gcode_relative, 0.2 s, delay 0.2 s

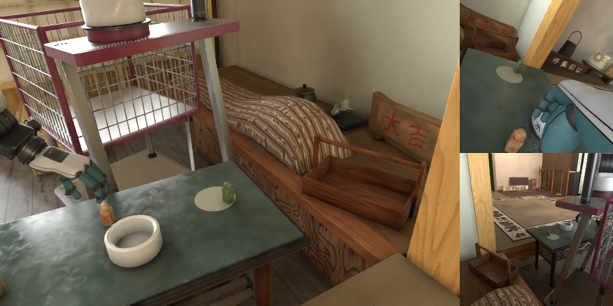R 451 -341 567, 5 17 -98, 79 60 15, 55, tips 14 12 124, 21 82 126, 4 82 125, -12 83 122. Camera 1154 -532 1002, -65 59 -48, 69 72 -6

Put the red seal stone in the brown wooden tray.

G91 G1 X0.0 Y0.0 Z0.0 A0.1 B-0.2 C0.3 S55.3
